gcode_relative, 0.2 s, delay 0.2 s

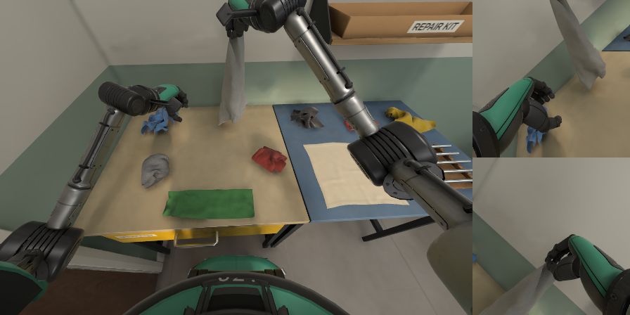R 695 11 1150, 56 24 -79, 72 32 61, 0, tips 15 48 120, 22 55 125, 4 55 124, -13 51 122, -27 53 109. L 586 190 963, 33 -8 -94, -92 19 -34, 41, tips 15 -19 124, 21 -75 125, 4 -75 125, -13 -76 122, -28 -78 109. Base. Head 0 46. Camera 129 0 1299, 61 0 -79, 0 -100 0

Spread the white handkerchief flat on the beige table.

T1 G91 G1 X-29.8 Y2.2 Z-1.3 A0.1 B-1.5 C-6.0 S0.0
T2 G91 G1 X-5.7 Y3.0 Z-5.5 A0.0 B0.0 C0.0 S41.6
